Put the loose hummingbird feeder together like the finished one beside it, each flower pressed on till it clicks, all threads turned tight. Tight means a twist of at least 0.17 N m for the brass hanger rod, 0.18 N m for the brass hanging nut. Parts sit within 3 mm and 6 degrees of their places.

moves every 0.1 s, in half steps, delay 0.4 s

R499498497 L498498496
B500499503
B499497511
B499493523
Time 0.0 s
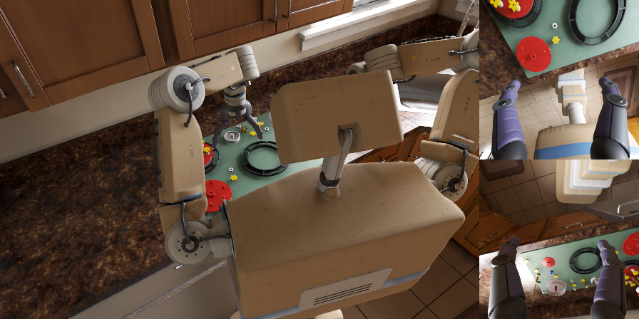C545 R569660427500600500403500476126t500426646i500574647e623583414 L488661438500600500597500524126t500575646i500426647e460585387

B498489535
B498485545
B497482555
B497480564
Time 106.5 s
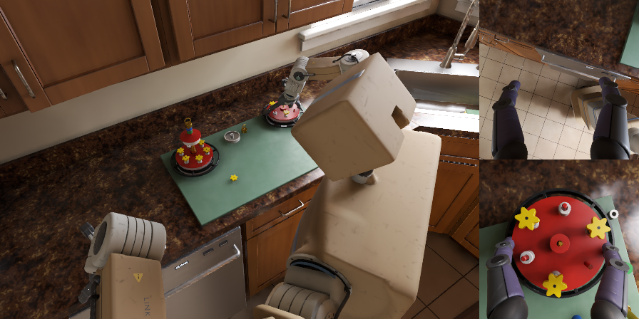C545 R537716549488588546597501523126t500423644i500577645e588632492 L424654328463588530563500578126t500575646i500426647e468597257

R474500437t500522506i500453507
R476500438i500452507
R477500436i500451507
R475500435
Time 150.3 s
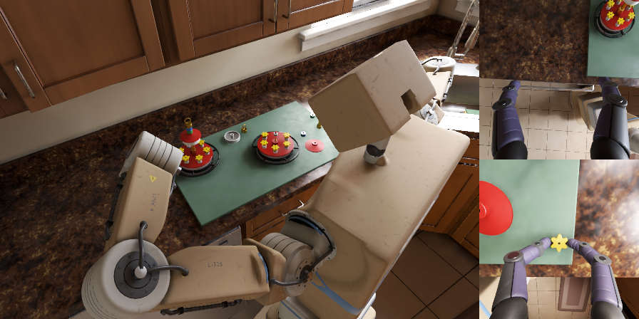C545 R596721501492599515587500549025t500479647i500520647e651635482 L430654376472588538581500559126t500575646i500426647e456597296

Rt500512495i500483493
hold
Rt500508498i500488496
Rt500505499i500493498
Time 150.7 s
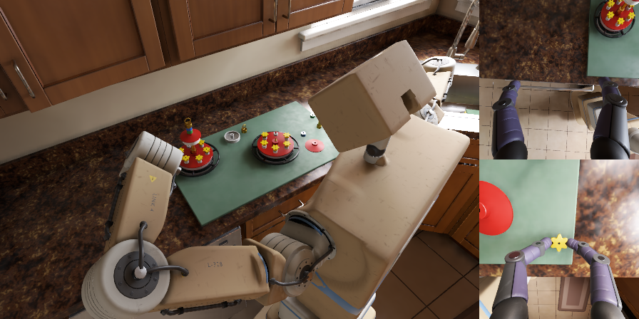C545 R596721501492599515587500549022t500480646i500519647e651635482 L430654376472588538581500559126t500575646i500426647e456597296

hold
R499494497
R494472499500498500500
R482448499500492500500
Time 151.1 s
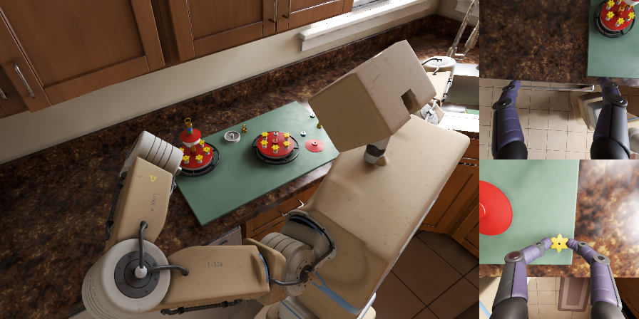C545 R596721501492599515587500549022t500481646i500519646e651635482 L430654376472588538581500559126t500575646i500426647e456597296

R451440501500478500500
R419446504500466500500t500506498i500490497
R399458506500460500500t500505498i500492497e414452540
R393466505500458500500
R391472504500458500500
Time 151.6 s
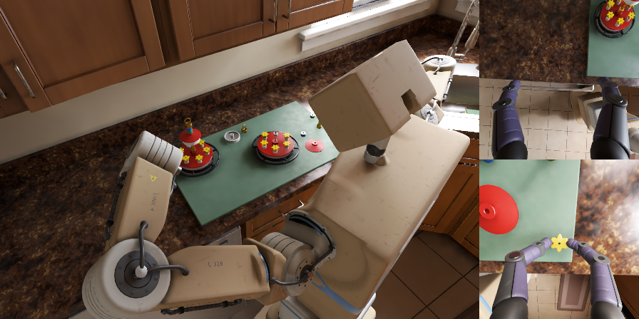C545 R595716501491599515586500551023t500480646i500520647e651634482 L431654376472588538581500559126t500575646i500426647e456597296

R391472504501458503500i500492498
R389474505501456503500
R393474505499458502500t500506498
R389474507499458502500
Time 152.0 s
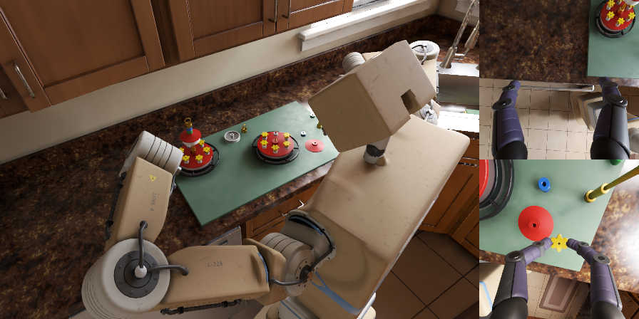C545 R573707503488599512567500574023t500480646i500519646e630622491 L430654376472588538581500559126t500575646i500426647e456597296

R392476507501458503500
R392484507502458501500
R400494505502460501500t500506498i500490497
R426510503502472501500i500491497
